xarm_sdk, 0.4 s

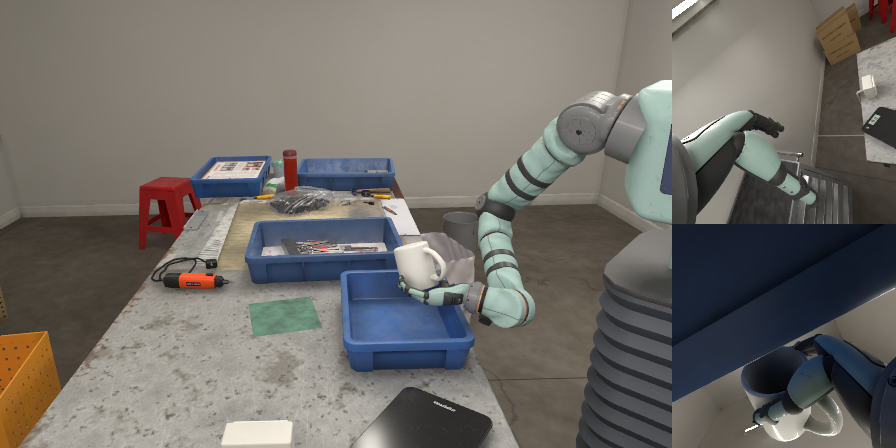R 244 -481 139, -28 -93 23, 95 -30 -8, 75, tips 12 -5 104, 18 85 105, 3 80 106. L 406 -2 586, 0 0 -100, -100 0 0, 81, tips 13 10 103, 18 -89 104, 3 -90 105. Camera 1089 109 630, -67 -66 -34, -70 72 -2
right.set_servo_cartesian([244.0, -481.0, 138.5, -20.2, 76.0, -127.1])
right.set_gripper_position(794)
right.move_thumb(12.0, -5.4, 103.9)
right.move_index(17.9, 85.3, 105.3)
right.move_middle(3.2, 79.8, 105.9)
left.set_servo_cartesian([406.2, -2.3, 585.7, 180.0, -0.2, -89.9])
left.set_gripper_position(850)
left.move_thumb(12.7, 10.3, 103.3)
left.move_index(17.8, -89.0, 104.3)
left.move_middle(3.4, -89.5, 105.3)

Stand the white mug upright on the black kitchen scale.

right.set_servo_cartesian([243.1, -481.0, 162.2, -20.5, 76.0, -127.6])
right.set_gripper_position(635)
right.move_thumb(12.0, 30.6, 103.9)
right.move_index(17.9, 70.3, 108.3)
right.move_middle(4.2, 64.8, 104.9)
left.set_servo_cartesian([406.0, -2.1, 586.0, 180.0, -0.2, -89.9])
